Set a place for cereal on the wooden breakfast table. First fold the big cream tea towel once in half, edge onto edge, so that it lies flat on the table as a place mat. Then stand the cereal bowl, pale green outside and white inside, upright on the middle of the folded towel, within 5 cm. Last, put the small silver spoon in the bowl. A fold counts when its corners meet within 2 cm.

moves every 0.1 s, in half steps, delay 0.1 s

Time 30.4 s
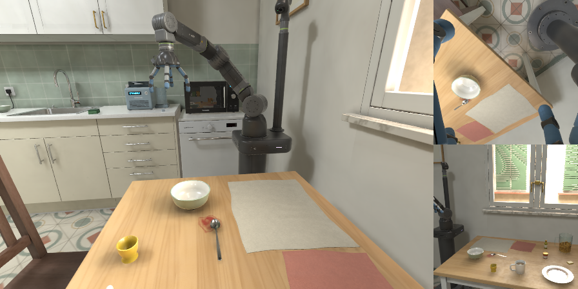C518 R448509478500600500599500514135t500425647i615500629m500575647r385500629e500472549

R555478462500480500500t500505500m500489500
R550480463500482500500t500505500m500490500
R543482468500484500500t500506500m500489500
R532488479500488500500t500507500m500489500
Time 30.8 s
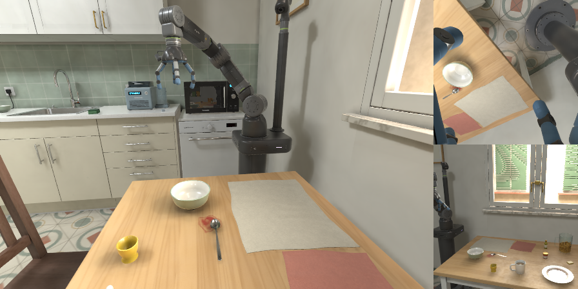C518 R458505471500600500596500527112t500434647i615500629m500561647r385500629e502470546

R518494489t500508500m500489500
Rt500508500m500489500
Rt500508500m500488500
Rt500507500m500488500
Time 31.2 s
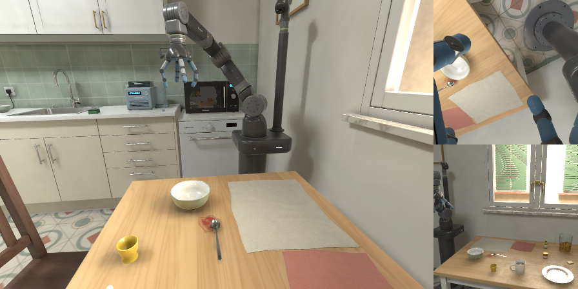C518 R461504469500600500595500531089t500443647i615500629m500548647r385500629e502470545

Rt500508500m500487500
Rt500511499m500487499
Rt500512499m500487499
Rt500512500m500487500
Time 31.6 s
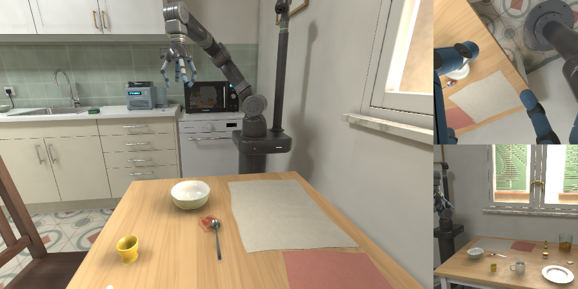C518 R461504469500600500595500531066t500453647i615500629m500535647r385500629e502470545

R500498500t500512500m500490500
R500496500t500511500m500495500
R502490500498500502500t500512500m500497500
R504486501497500504500t500507500m500497499
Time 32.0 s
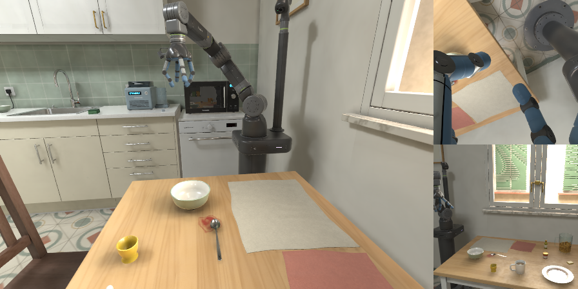C518 R461504469500600500595500531038t500468646i615500629m500523647r385500629e502470545

R508480501495500507500t500507497i497500503m500486494r503500503
R510474502494500509500t500502500i500500501m500499500r500500501
R512468502492500511500t500504499i499500501m500495498r501500501
R514462498492498513500t500511495i497500502m500487493r503500502
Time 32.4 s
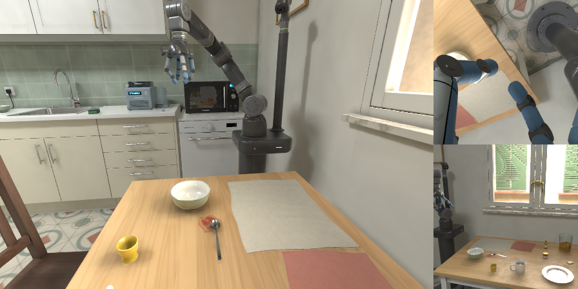C518 R462501469496600498595504531021t500477645i614500630m500515644r386500630e504469547

R518458499492498515500t500501501i501500499m500505502r499500499e536480514
R521456497493498517500i503500497r497500497e543476513
R525454496493498519500i504500496r496500496e549476512
R530454493493498521500i504500496r496500496e549476512
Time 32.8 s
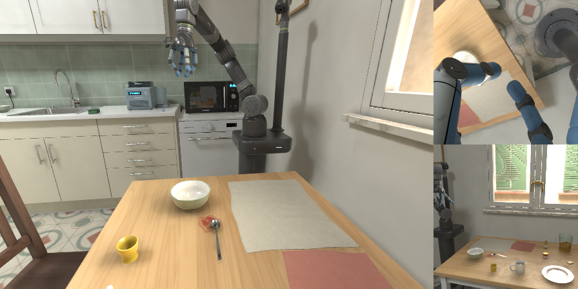C518 R465493468486599492594515531022t500480646i611500632m500518646r389500632e512464550

R534454487493496521500e553476510
R537456484494496523500i504500496r496500496e556476507
R540458478494494523500e561476502
R545464475496494524500e561476498
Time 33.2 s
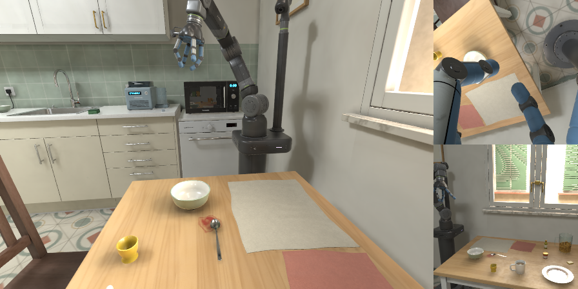C518 R470486466475596488591527532026t500479647i611500632m500521647r389500632e519461551

R547472469498494524500e564478492
R548480463500494524500i504500496r496500496e563478486
R547492457504492525500e564480480
R546502451506492523500e561482471
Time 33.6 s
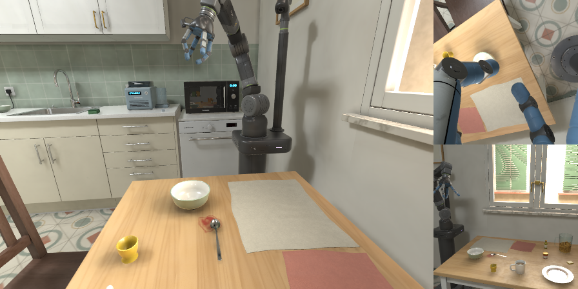C518 R478480461460591486584542535026t500479647i611500633m500521647r389500633e533457549

R545516444509490522500i504500496r496500496e558484465
R544530440509490520500e555486460
R540544438513488518500e550490453
R534558437514488516500i504500496r496500496e545492448
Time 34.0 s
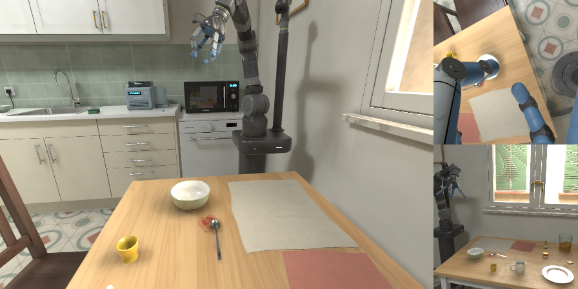C518 R485482451450586488575550542026t500479647i610500633m500521647r390500633e542454542

R530572436516488513500e537494443
R524586437517488509500e528498440
R520600438517488505500e520500436
R517610444518488501500i504500496r496500496
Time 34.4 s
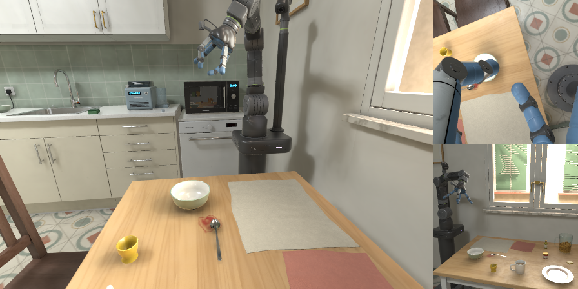C518 R490495440444583492568551552026t500479647i610500633m500521647r390500633e548453532

R514620452519488497500
R511628459519488493500
R510632465518488491500e486510437
R508634473516488488500i504500496r496500496e477512442
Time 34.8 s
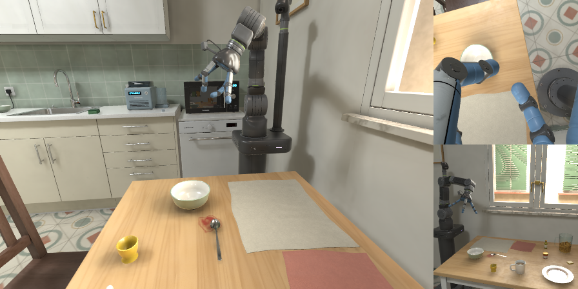C518 R492516432446584498565543563026t500479647i610500633m500521647r390500633e548455520

R509638479515490484500e466514446
R512644486515490480500e460516447
R515632492511490480500e457518455
R519624497510492477500i504500496r496500496e454518460
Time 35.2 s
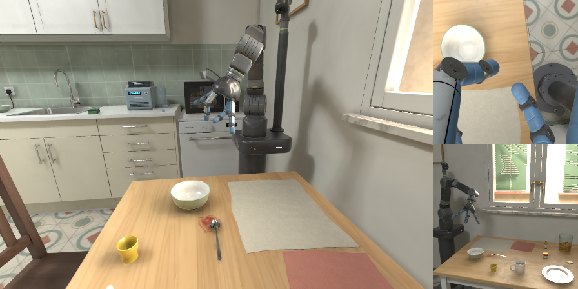C518 R494536429452588503564533569026t500479647i609500634m500521647r391500634e544457513

R522616501508492477500e453518466
R524606504506494475500e450518472
R527598506504494474500e449518478
R529588507502496474500i504500497r496500497e448518484
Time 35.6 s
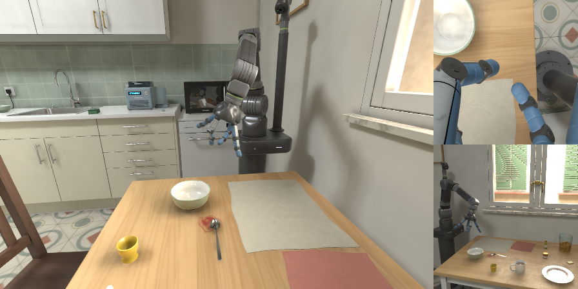C518 R498559429466594506565519574026t500479647i609500634m500521647r391500634e533461506

R531578507500498476500e449518490
R531568507498498475500e450518494
R531558507498498477500i504500496r496500496e454516497
R531550507497498479500e455516501
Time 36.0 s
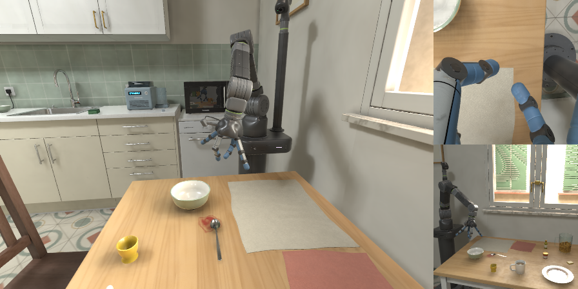C518 R503571430478597506565510575026t500479647i611500632m500521647r389500632e527463504

R530540503495500481500i504500497r496500497e459516502
R526534502495500481500i503500498r497500498e463514504
R524526502495500483500i503500497r497500497e467512505
R522522501496500485500e471512505
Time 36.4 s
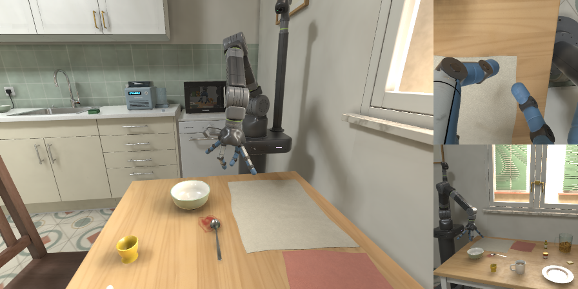C518 R509580431491600503566503575026t500479647i614500630m500521647r386500630e518466505

R518516499496500489500i502500498r498500498e475510506
R516512501497500491500e479508505
R512508500497500493500
R508506501499500494500
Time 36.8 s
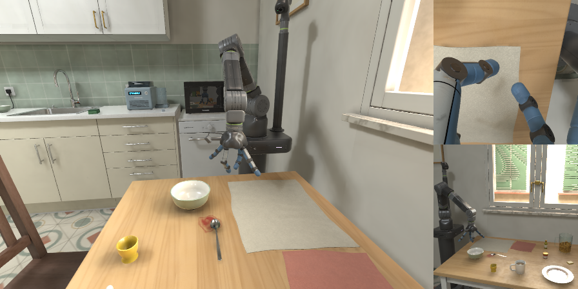C518 R513582430497600501566501575026t500479647i613500631m500521647r387500631e515467505

R504504499499500496500
hold
R500500500
hold
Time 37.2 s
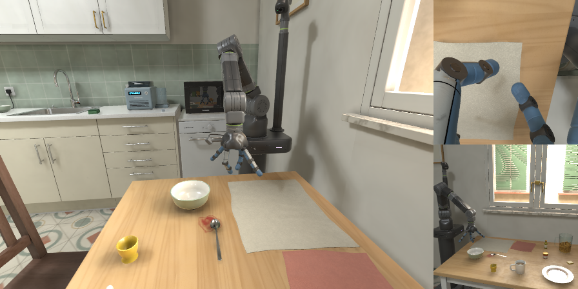C518 R514583430500600500566500575026t500479647i613500631m500521647r387500631e514468506

hold
R502514500e486510496
R504530499e473520490
R504548499500502500500e470526483
R504554499
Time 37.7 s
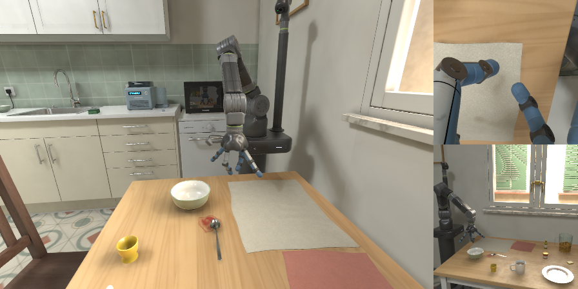C518 R514586430500600500566500575026t500479647i613500631m500521647r387500631e510471504

R504552499
R502544500
R500528500
R500514500
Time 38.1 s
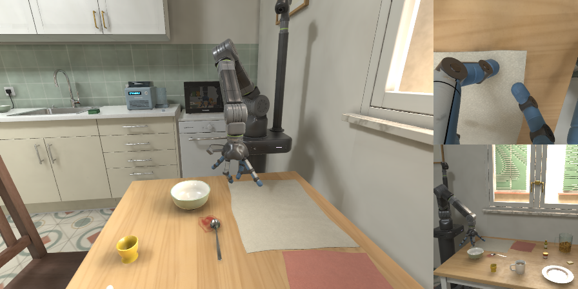C518 R515594430500600500567500575026t500479647i613500631m500521647r387500631e508474501

hold
hold
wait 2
R500502500
R500504500
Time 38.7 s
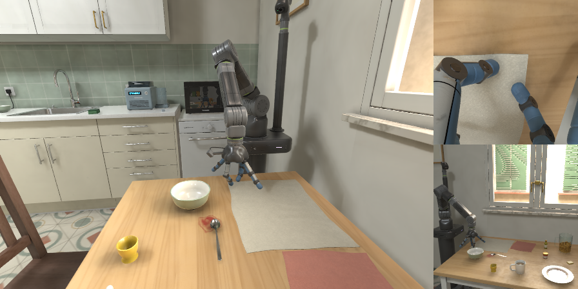C518 R514596430500600500567500575026t500479647i613500631m500521647r387500631e508474500

R500508500
R500508500
R500508500
R500508500
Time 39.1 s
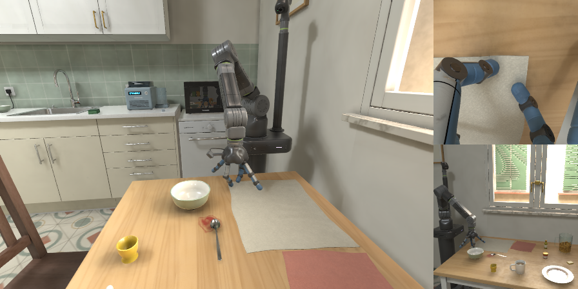C518 R514597430500600500567500575026t500479647i613500631m500521647r387500631e508475500

R500508500
R502508500
R502508500
hold
hold
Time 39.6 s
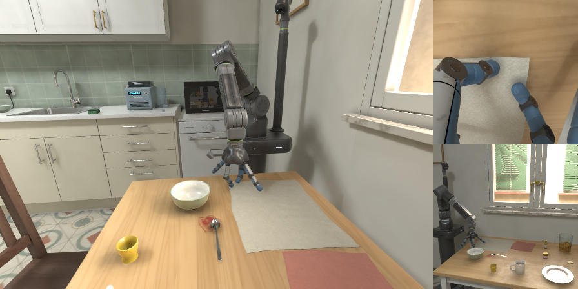C518 R515597430500600500567500574025t500480646i613500631m500520646r387500631e508475499

Rt500504500i502500498m500496500r498500498
hold
Rt500504501m500496501
Rt500503501i502500498m500496501r498500498
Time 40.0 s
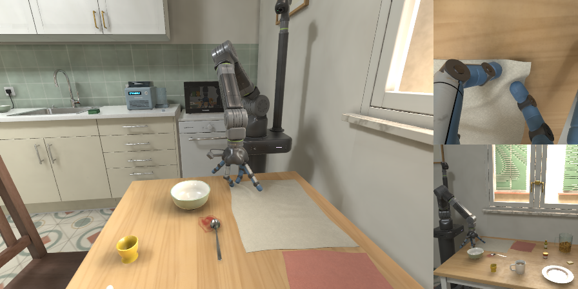C518 R515597430500600500567500574017t500484646i613500631m500517646r387500631e508475499

Rt500503501m500496501
Rt500504500m500496500
Rt500504500m500495500
Rt500504500m500496500
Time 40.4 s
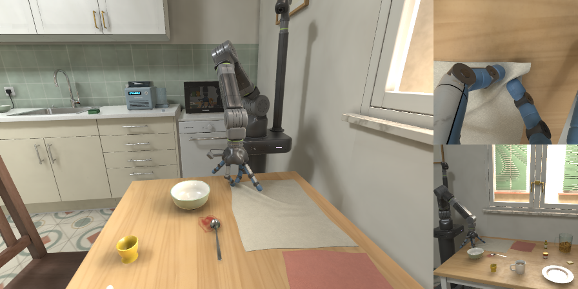C518 R515597430500600500567500574005t500490646i612500631m500511646r388500631e508475499

Rt500503501m500496501
Rt500503501m500496501
Rt500498501m500496501
Rt500504498i502500498m500494497r498500498
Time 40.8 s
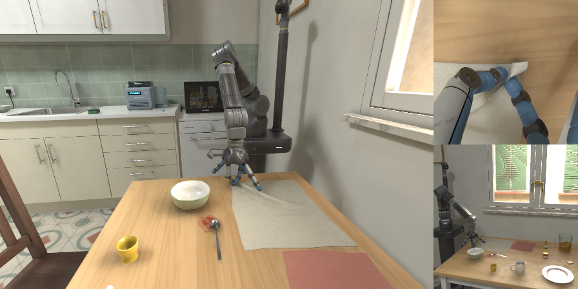C518 R515597430500600500567500575000t500491647i612500631m500507647r388500631e508475500

R500508502t500510495i499500500m500486492r501500500
R498506502t500516492i496500503m500480487r504500503
Rt500516491i495500504m500479486r506500504
Ri496500503r505500503
Ri497500502r502500502
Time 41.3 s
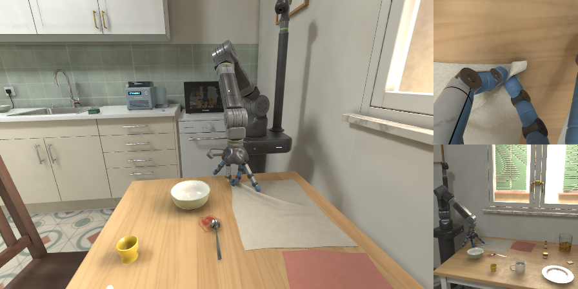C518 R515597430500600500567500575000t500492647i605500638m500508647r397500638e508475500

Ri498500501
Ri499500500r499500499
hold
R502498498i503500498r502500501
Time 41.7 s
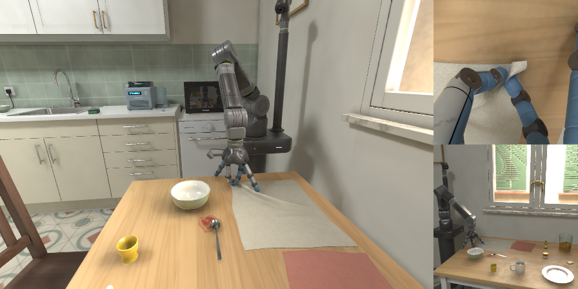C518 R515597430500600500567500575000t500492647i598500642m500508647r399500640e508475500

R508486489500506500500r504500502
R518472477500512500500r505500503
R527452460500520500500r505500503
R532440450500524500500r504500502
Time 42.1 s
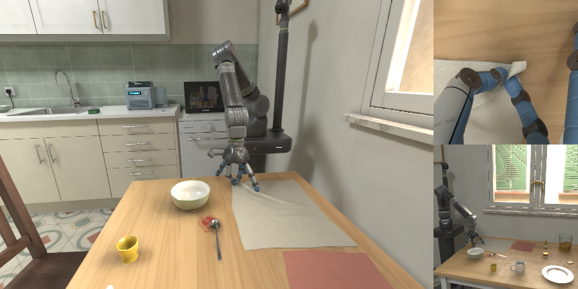C518 R516595429500600500569500573000t500492647i598500642m500508647r402500642e509475499

R535434443502530500500
R534434439502536500500
R531438432500544500500r502500501e513510472
R528442427500552500500r502500501e507518467
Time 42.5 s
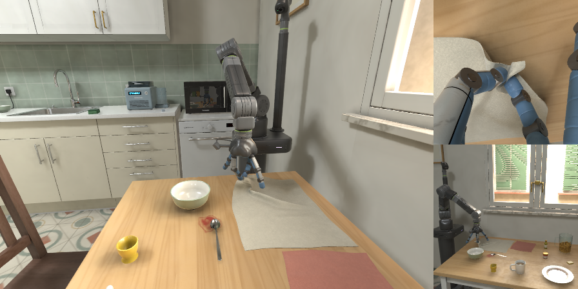C518 R522583418500600501582500557000t500492647i598500642m501508647r406500644e514474495

R524452425500558500500
R520458424500562500500e509528455
R514470423500564500500m499478486r502500500e506536450
R508480422500566500500
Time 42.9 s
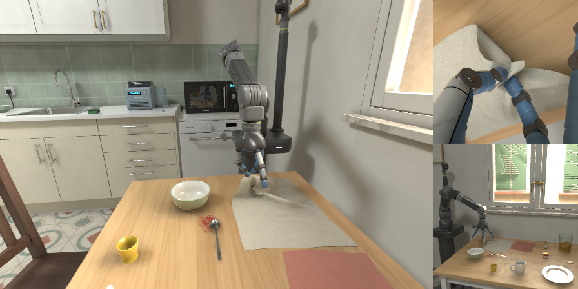C518 R526575405500600501596500526000t500492647i598500642m501508647r408500645e515478488

R504492422500566500500r502500500
R501500419500566500500e509556441
R495514416500566500500e508568436
R489524415498566500500
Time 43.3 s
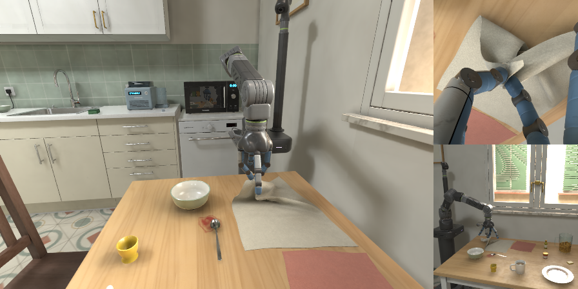C518 R527573391500600501599500487000t500492647i598500642m501508647r411500645e517488477

R487534415498562502500
R487538419498556502500
R485542427496546501500e521586445
R486544437494536501500
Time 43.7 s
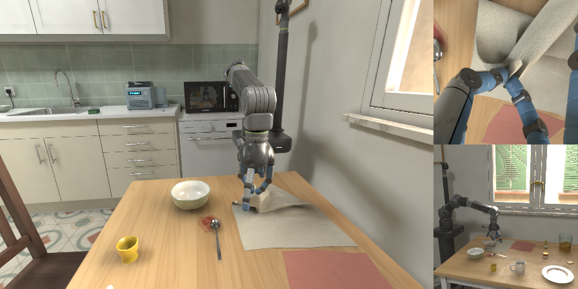C518 R524579377500600500588500453000t500492647i598500642m502508647r411500645e521502466

R484546445494528501500
R485548451492522501500
R487546455492518501500
R488540462494514501500
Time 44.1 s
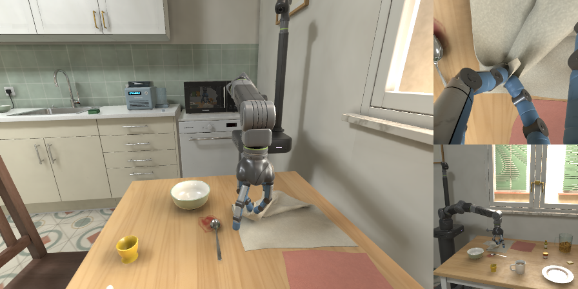C518 R522587368500600497579498439000t500492647i598500642m502508647r411500645e525514460

R492526472496510501500
hold
hold
hold
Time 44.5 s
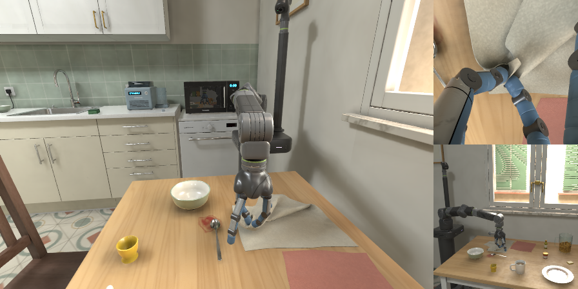C518 R520591363499600494575497434000t500492647i598500642m502508647r411500645e527520458

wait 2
Rt500513492i504500497m498481488r497500499
Rt500504496i508500494m498492494r488500494
Rt500493499i514500489m498505498r480500489
Rt500490500i513500490m498510500r482500489
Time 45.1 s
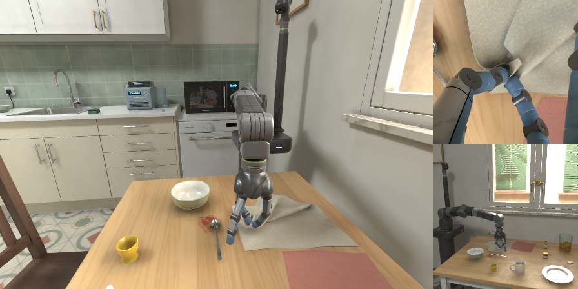C518 R520591363499600494575497434000t500492646i599500641m502508647r407500643e527520458

Rt500489501m498512501r487500491
Rt500494501m500508502r494500495
Rt500499501
Rt500501500i504500497r497500497
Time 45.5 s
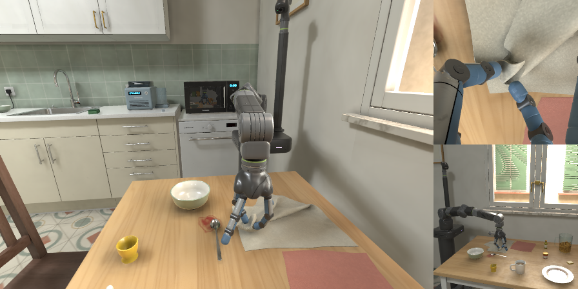C518 R520591363499600494575497434020t500481646i608500635m500518646r389500632e527520458

Rr498500498
Ri504500497r498500498
Ri504500496r497500497
Ri504500497
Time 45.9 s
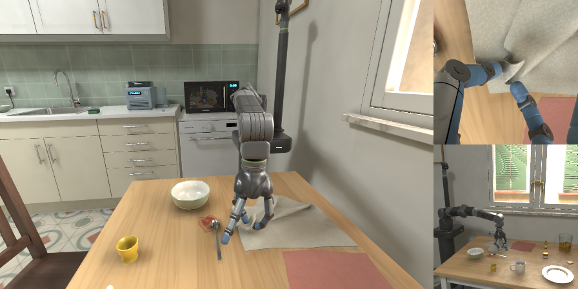C518 R521591363499600494575497434020t500482646i611500632m500518647r388500631e527520458

hold
hold
R500476500498500502500
R498454498493498503500
R493444493484496512500i502500498
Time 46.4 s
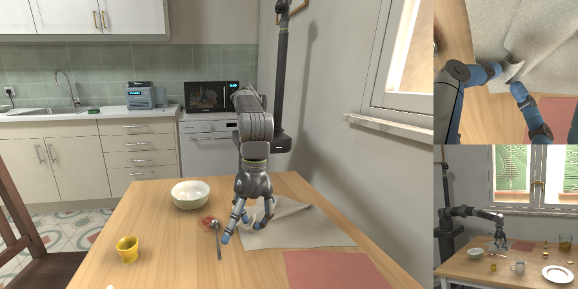C518 R521590363499600494575497434020t500482646i613500630m500518647r388500631e527519458

R487454490475492520500
R483462489465490529500
R482466487458486534500
R480470485453484539500
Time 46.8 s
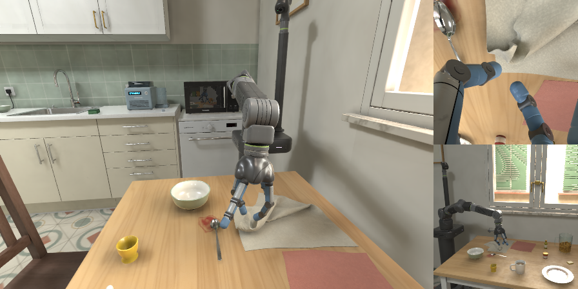C518 R518581361487597478579497439020t500482646i613500631m500518647r388500631e523501466

R477478480451484541500
R478492474454484535500
R481512469468490523500
R482524461
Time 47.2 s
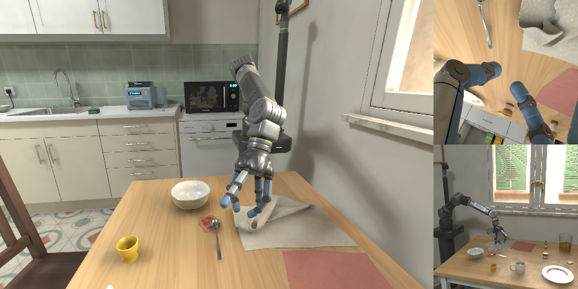C518 R514577357471584454584499446020t500482646i613500631m500518647r388500631e526491471

R483522455495498503500
R482514449
R480506446
R480506446
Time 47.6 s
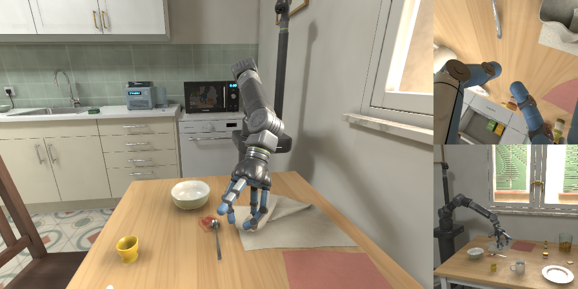C518 R511580349468579447585500448020t500482646i613500631m500518647r388500631e527496467

R478506448
R480506446
R478504446496500501500
R480500448491500505500
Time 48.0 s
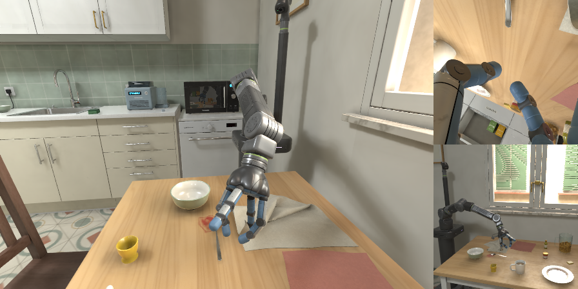C518 R507581339468579448585500448020t500482646i613500631m500518647r388500631e527511460

R482494450487500508500
R483482453482500511500
R488466460484500510500
R491450470487500508500
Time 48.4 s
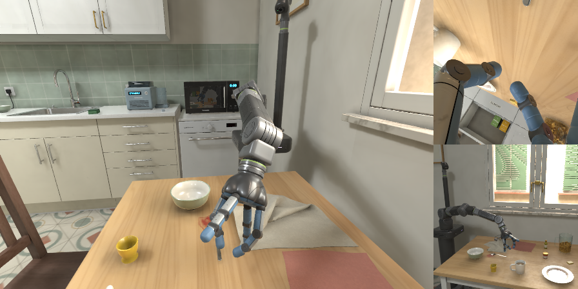C518 R504581331465574443585500448020t500482646i613500631m500518647r388500631e530518457

R495442483491500505500
R497444491493500503500
R499462496
hold
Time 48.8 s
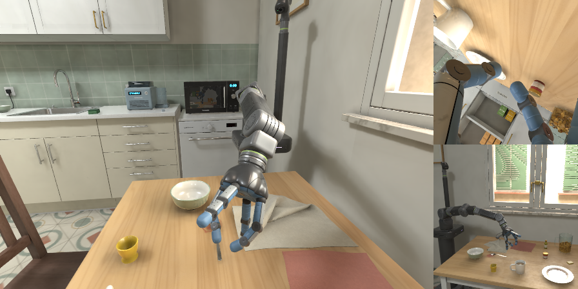C518 R502570327463569438585499448020t500482646i613500631m500518647r388500631e532517457

hold
hold
R509500520506498499500t500499500
R518498541513496496500t500497500m500503500
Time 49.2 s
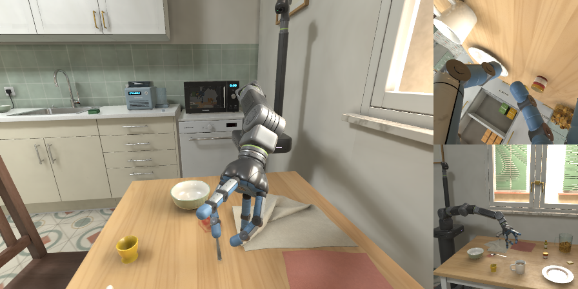C518 R502569327463569438585499448020t500482646i613500631m500518647r388500631e531516457

R533496574519492493500t500497500
R545498596526490488500
R554502618532488487500
R559506627537488486500
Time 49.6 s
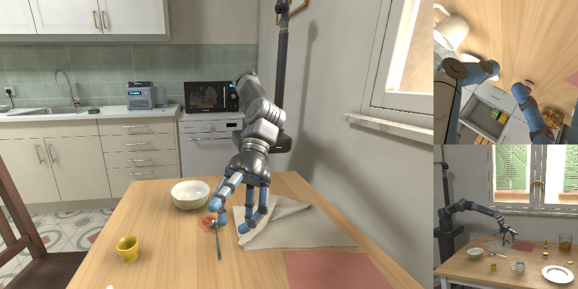C518 R508569340469577445588501452026t500479646i613500631m500521647r388500631e526499465

R562512633537488486500
R564516634539486484500
R564520634539486484500
R562524631539486484500
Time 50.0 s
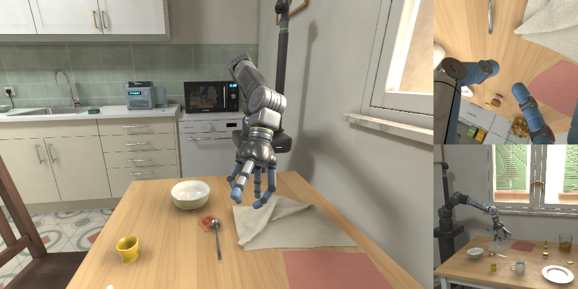C518 R518571360478588458591503458026t500479646i613500631m500521647r388500631e523489473

R561526627537488484500
R558528621535488485500
R553528612532488487500
R549528601530490487500
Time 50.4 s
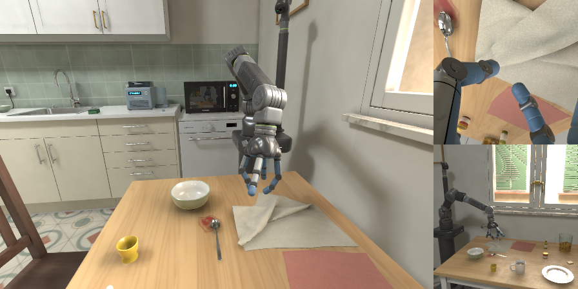C518 R530576385489597478594503466026t500479646i613500631m500521647r388500631e520481482

R546530594528490488500
R543530588526490488500
R537526575522492491500
R527520557517494493500
